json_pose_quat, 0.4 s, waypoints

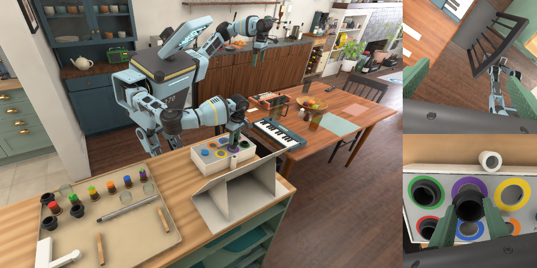R 561 -66 134, 0 0 -100, -17 -99 0, 37. L 425 440 389, 0 0 -100, 0 -100 0, 110. Base. Camera 899 -831 756, -47 66 -58, 81 59 1
{"right": {"position": [0.561, -0.066, 0.134], "rotation": [0.002, 0.996, -0.086, 0.002], "gripper": 0.037}, "left": {"position": [0.425, 0.440, 0.389], "rotation": [0.002, 1.000, 0.000, 0.000], "gripper": 0.110}, "base": [0.000, 0.000, 0.000]}

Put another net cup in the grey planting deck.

{"right": {"position": [0.562, -0.066, 0.096], "rotation": [0.001, 0.996, -0.086, 0.002], "gripper": 0.027}}
